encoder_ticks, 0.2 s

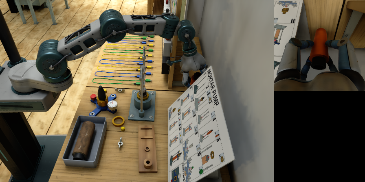R joints 17 -28 58 47 16 57 -43, 816 4 124, 30 -9 -95, 75 64 17, 60, tips 0 -38 157, 39 0 157, 0 41 157, -41 0 157. Torso joints 575. Base. Camera 542 -793 794, 0 74 -67, 100 -1 -1
2247,1727,2710,2588,2227,2697,1560,60,0,-38,157,39,0,157,0,41,157,-41,0,157,575,0,0,2048

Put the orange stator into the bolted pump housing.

2247,1727,2710,2587,2228,2698,1560,52,0,-34,157,37,0,157,0,37,157,-37,0,157,575,0,0,2048
